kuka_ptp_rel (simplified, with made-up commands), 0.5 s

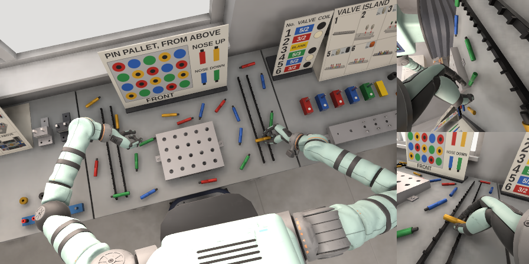R joints -5 76 -34 115 75 -12 37, 336 -292 20, -1 60 -80, 100 1 0, 3, tips 13 28 104, 14 49 105, 6 37 62. L joints 39 48 -44 75 144 -92 -125, 454 185 42, 36 -60 -72, 86 50 1, 14, tips 13 -21 104, 13 -58 105, 5 -36 63. Torso joints 327. Base. Camera 145 22 1088, 25 -6 -97, -24 -97 0

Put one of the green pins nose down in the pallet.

R: PTP_REL {A1 11.94, A2 2.43, A3 -5.77, A4 1.15, A5 11.13, A6 -9.53, A7 -9.05}
R: GRIP(0.0)
R: SET_thumb({thumb_x -1.0, thumb_y 1.9, thumb_z -0.3})
R: SET_index({index_x -0.1, index_y -1.9, index_z 0.3})
R: SET_middle({middle_x 0.0, middle_y 0.2, middle_z -3.9})
L: PTP_REL {A1 4.54, A2 -3.31, A3 -4.11, A4 -4.46, A5 5.32, A6 -13.31, A7 -2.30}
L: GRIP(13.6)
